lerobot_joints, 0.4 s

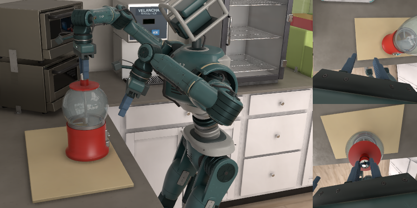R joints 131 3 -113 63 -45 94 45, 480 3 1247, 0 0 -100, 14 -99 0, 27. L joints 108 71 -76 127 -83 92 42, 396 257 1190, 41 -11 -91, -26 -97 0, 50. Torso joints 449. Base. Camera 692 1490 1672, -30 -89 -34, -95 31 2
{"right_j1.pos": 130.7, "right_j2.pos": 2.8, "right_j3.pos": -112.6, "right_j4.pos": 62.7, "right_j5.pos": -45.4, "right_j6.pos": 94.0, "right_j7.pos": 45.2, "right_grip.pos": 25, "left_j1.pos": 108.2, "left_j2.pos": 71.0, "left_j3.pos": -76.2, "left_j4.pos": 127.1, "left_j5.pos": -83.2, "left_j6.pos": 92.4, "left_j7.pos": 42.5, "left_grip.pos": 45, "t1.pos": 448.9, "forward.pos": 0.0, "left.pos": 0.0, "turn_left.pos": 0.0}

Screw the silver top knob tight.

{"right_j1.pos": 133.1, "right_j2.pos": 1.7, "right_j3.pos": -116.8, "right_j4.pos": 62.8, "right_j5.pos": -41.8, "right_j6.pos": 91.8, "right_j7.pos": 64.3, "right_grip.pos": 0, "left_j1.pos": 108.1, "left_j2.pos": 71.1, "left_j3.pos": -76.3, "left_j4.pos": 127.1, "left_j5.pos": -83.3, "left_j6.pos": 92.3, "left_j7.pos": 42.4, "left_grip.pos": 45, "t1.pos": 449.5, "forward.pos": 0.0, "left.pos": 0.0, "turn_left.pos": 0.0}
